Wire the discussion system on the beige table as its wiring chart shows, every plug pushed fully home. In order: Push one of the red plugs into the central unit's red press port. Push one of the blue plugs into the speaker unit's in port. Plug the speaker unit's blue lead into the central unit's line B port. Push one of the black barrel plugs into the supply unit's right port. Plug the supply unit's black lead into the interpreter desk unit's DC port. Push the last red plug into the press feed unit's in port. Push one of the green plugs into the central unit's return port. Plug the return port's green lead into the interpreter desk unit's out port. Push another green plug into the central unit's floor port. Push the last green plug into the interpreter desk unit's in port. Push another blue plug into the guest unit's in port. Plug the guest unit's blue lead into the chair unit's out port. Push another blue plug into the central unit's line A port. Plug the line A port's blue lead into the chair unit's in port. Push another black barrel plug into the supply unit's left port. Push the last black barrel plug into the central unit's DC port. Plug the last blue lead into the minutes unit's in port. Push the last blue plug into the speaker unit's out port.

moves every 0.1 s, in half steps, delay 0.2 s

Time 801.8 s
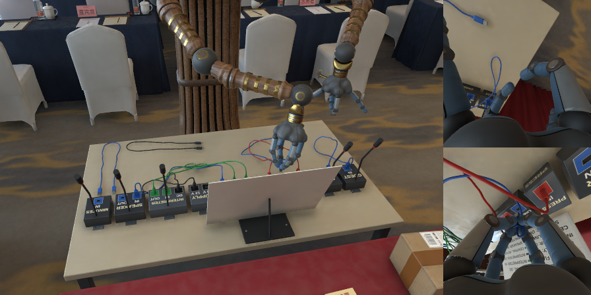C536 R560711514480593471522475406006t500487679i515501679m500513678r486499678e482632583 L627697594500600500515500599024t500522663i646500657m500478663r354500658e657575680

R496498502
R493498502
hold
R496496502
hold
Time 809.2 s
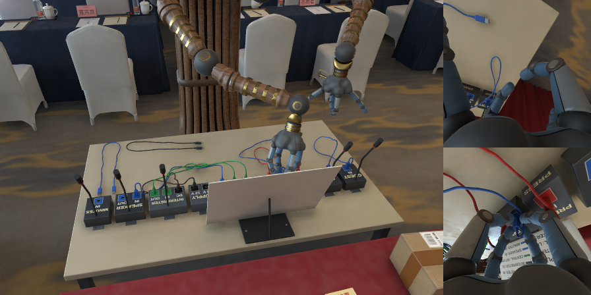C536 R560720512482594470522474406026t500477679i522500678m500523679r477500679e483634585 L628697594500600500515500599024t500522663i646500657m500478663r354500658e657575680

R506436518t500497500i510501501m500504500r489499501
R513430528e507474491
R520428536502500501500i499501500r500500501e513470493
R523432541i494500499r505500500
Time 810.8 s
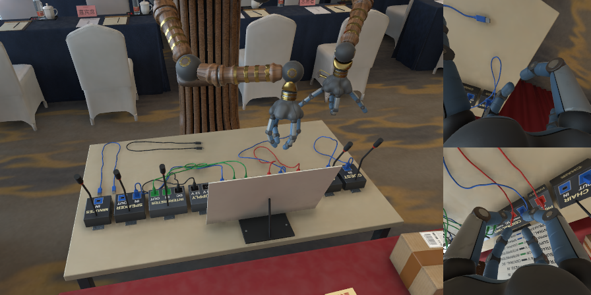C536 R558694530495597474545479413038t500471679i529500679m500528679r471500679e460639576 L627697594500600500515500599024t500522663i646500657m500478663r354500658e657575680

R465480538509466492500
R460484535507466491500
R456488527506466489500
R454490520506466489500
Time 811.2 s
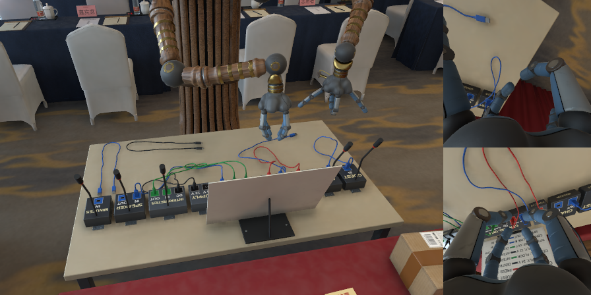C536 R552690539508598480565480426038t500471679i529500679m500528679r471500679e444644575 L628697594499600500515500599024t500522663i646500657m500478663r354500658e657575680

R449494516503466490500
R449496513501466488500e427518509
R449496513501466488500 L492498501
R447494512500466487500 L458498502500492500500
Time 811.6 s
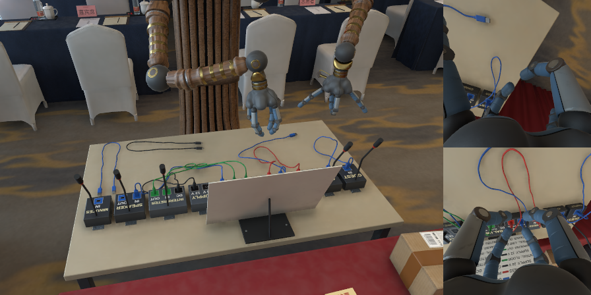C536 R542689543521597485580474445038t500471679i529500679m500528679r471500679e427650578 L627697594500600500515500599024t500522663i646500657m500478663r354500658e657575680

R447494512500466487500 L419500502500484500500e496508463
R447494512500466487500 L404500503498482499500
R447496512498468486500 L402498502500480500500
R449496513497468485500 L404500503500480500500e493518451
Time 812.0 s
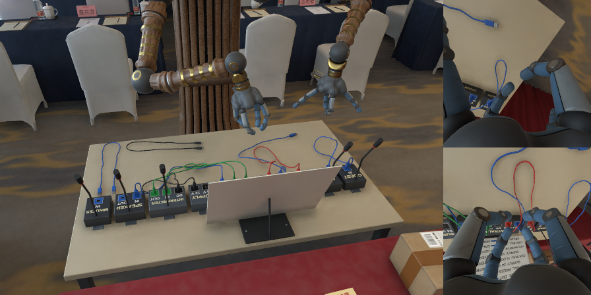C536 R531687545533594492588466468038t500471679i529500679m500528679r471500679e411654583 L616697594500600500507500600024t500522663i646500657m500478663r354500658e657576675

R449494513494468485500 L404500503500482500500
R447496512494468485500 L404500503502482501500
R447496512494468485500e443512534 L404500503502482501500
R449494513492470484500e444510535 L404500503500482500500
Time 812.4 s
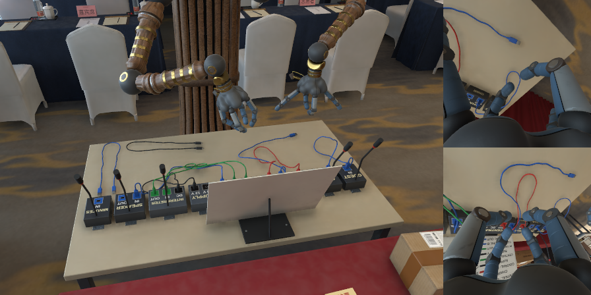C536 R521687548545589498589455492038t500471679i529500679m500528679r471500679e397659591 L595698595500600500492500600024t500522663i646500657m500478663r354500658e655581664

R449494513492470484500 L404500503500480500500
R447494512491470483500 L404500503500480500500e476536433
R447496512491472483500 L404500503499482502500e469536430
R449496513489472481500 L404500503500482500500e466538427
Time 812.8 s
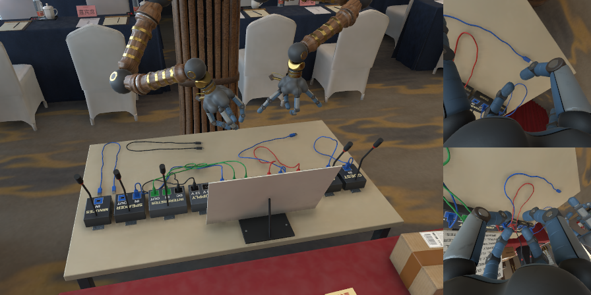C536 R510685551556583504581444516038t500471679i529500679m500528679r471500679e385663601 L574698595500600500476500597024t500522663i646500657m500478663r354500658e650589650

R450496512489472481500 L411500503500482500500e463536430
R449496513489472481500 L443500504
R449496513488472480500
R452496513486474479500 L499498502500500503500
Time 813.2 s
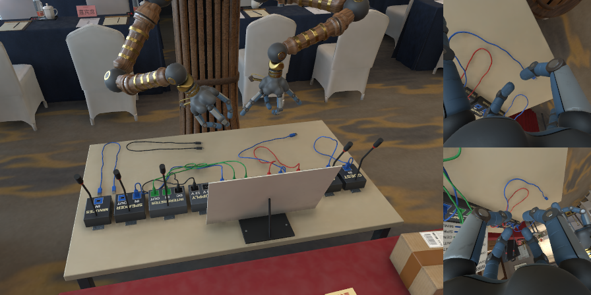C536 R499684554566575510567436537038t500471679i529500679m500528679r471500679e377667612 L554698595500600500463500593024t500522663i646500657m500478663r354500658e643595637

R452496513485474480500
R452496513485476480500 L502500501500500500500
R450496512485476480500
R450498512485476478500
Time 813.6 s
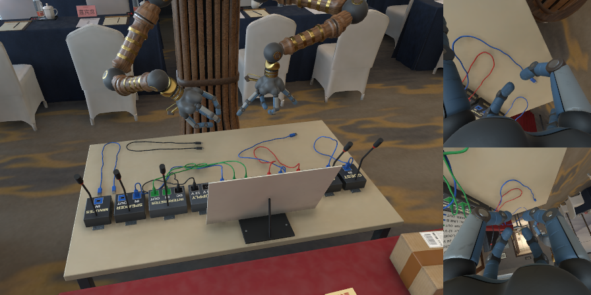C536 R488683556575565516547432557038t500471679i529500679m500528679r471500679e372671623 L553698595500600500463500593024t500522663i646500657m500478663r354500658e643596637

R449498513485478478500e490508533
R450496514482478478500e489506530
R450496514482478478500
R452496513482480478500
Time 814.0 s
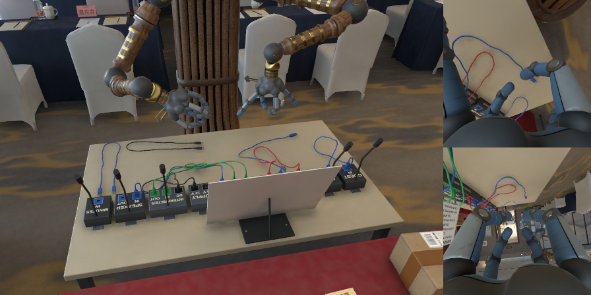C536 R478682559582554521524435572038t500471679i529500679m500528679r471500679e370674632 L553698595500600500463500593024t500522663i646500657m500478663r354500658e643596637

R456496511483482479500
R473498509490490487500
hold
R500500503500498500500
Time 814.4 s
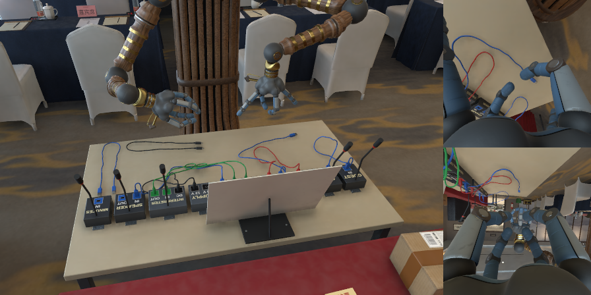C536 R468681562586543526504443582038t500471679i529500679m500528679r471500679e370676638 L553698595500600500463500593024t500522663i646500657m500478663r354500658e643596637

R502498501
B500501500
B500508500
B500521500
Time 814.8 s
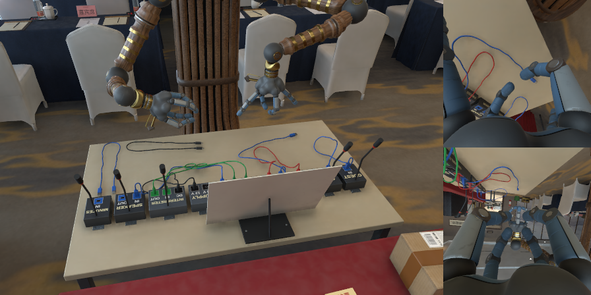C536 R467681562587543527502443582038t500471679i529500679m500528679r471500679e371676638 L553698595500600500463500593024t500522663i646500657m500478663r354500658e643596637

B500536500
B500547501
B500553501
B500554501
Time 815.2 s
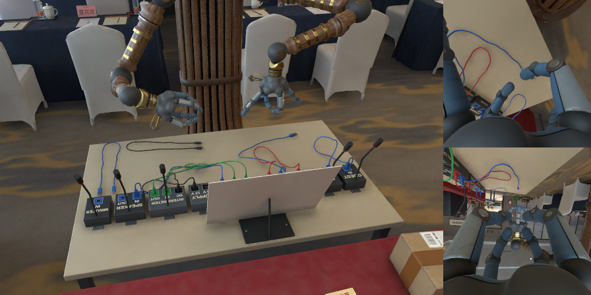C536 R478681564587542527502443582038t500471679i529500679m500528679r471500679e385676640 L564698597501600500463500593024t500522663i646500657m500478663r354500658e657595640

B500550500
B500541500
B500528500
B501513500
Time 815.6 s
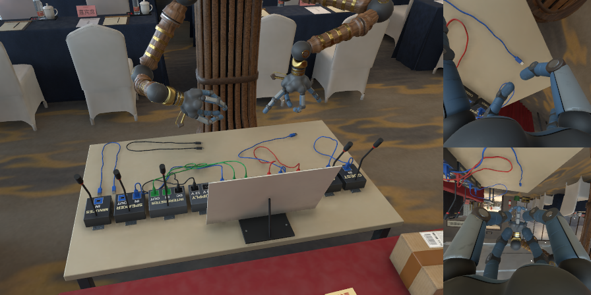C536 R502681569586543527503443582038t500471679i529500679m500528679r471500679e406676645 L588698602500600500463500593024t500522663i646500657m500478663r354500658e679596644

hold
hold
hold
hold
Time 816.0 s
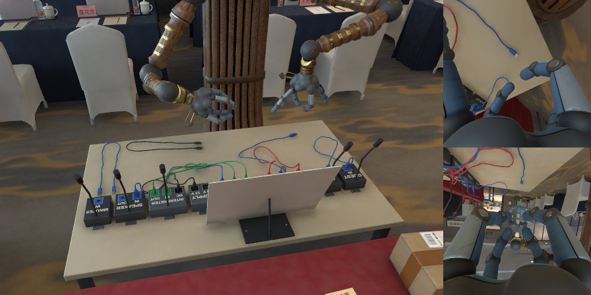C536 R506681569586543527502443582038t500471679i529500679m500528679r471500679e409676645 L592698603500600500463500593024t500522663i646500657m500478663r354500658e682596644

hold
hold
hold
hold
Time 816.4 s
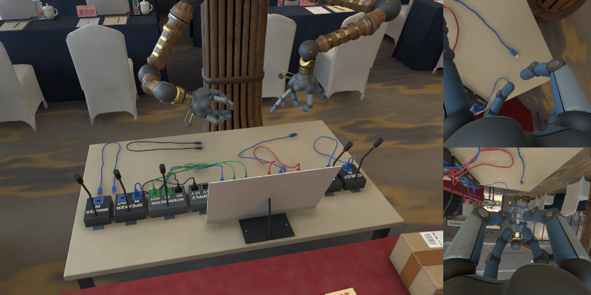C536 R507681569586543527502443582038t500471679i529500679m500528679r471500679e409676645 L592698603500600500463500593024t500522663i646500657m500478663r354500658e682596645

L499530502
L500562503
L499572504e489546494
L500570503e489540494
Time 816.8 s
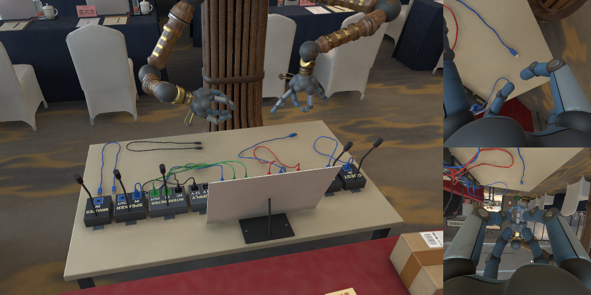C536 R506681569586543527502443582038t500471679i529500679m500528679r471500679e409676645 L592703603500600500463500593024t500522663i646500657m500478663r354500658e681601645

L500568503
L500564503
L499538502
L499510502
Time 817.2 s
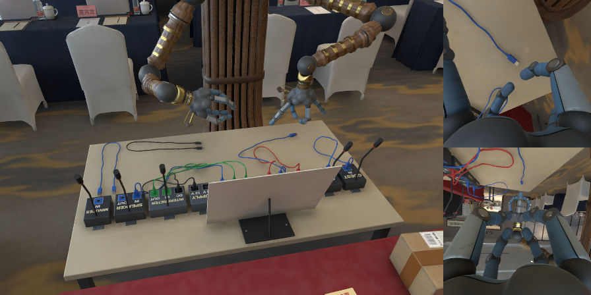C536 R507681569586543527502443582038t500471679i529500679m500528679r471500679e409676645 L592717603500600500463500593024t500522663i646500657m500478663r354500658e680608644

hold
hold
L499526502500494500500
L500552500500488500500e487538500
